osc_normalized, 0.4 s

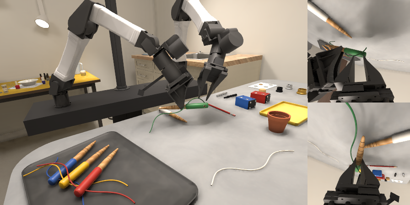R 396 100 74, 40 42 -81, -84 52 -15, 15. L 419 185 100, 36 -58 -73, 55 76 -34, 26. Camera 899 -231 312, -86 38 -34, 43 90 -6

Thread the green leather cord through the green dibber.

[0.000, 0.000, 0.000, 0.000, 0.000, 0.000, 0.74, 0.004, 0.018, -0.018, -0.003, -0.002, 0.000, 0.31]
